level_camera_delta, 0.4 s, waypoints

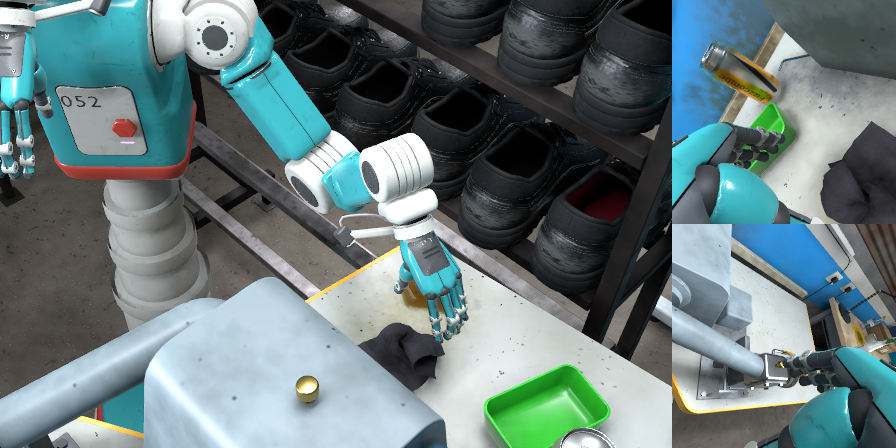R -251 442 524, 0 100 0, 0 0 -100, 63, tips 10 -8 81, 14 69 82, 3 70 83, -8 70 80, -19 69 68. L 96 695 539, -3 100 -2, -55 0 84, 63, tips 10 8 81, 14 -69 82, 3 -70 83, -8 -70 80, -19 -69 68. Camera 1550, 0 72 69, 100 -1 0

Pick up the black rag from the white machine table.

R500500500500500500500 L479518486503498497500
